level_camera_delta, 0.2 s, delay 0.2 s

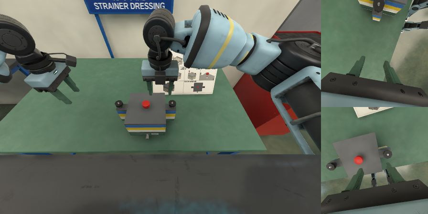R -1 309 295, 0 100 1, 100 0 1, 65. L -350 314 283, 0 100 0, -1 0 -100, 54. Base. Head 0 54. Camera 569, 0 81 58, 100 0 0

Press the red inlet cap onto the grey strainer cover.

R568491490500500500500 L500500500 B500500500 E500500
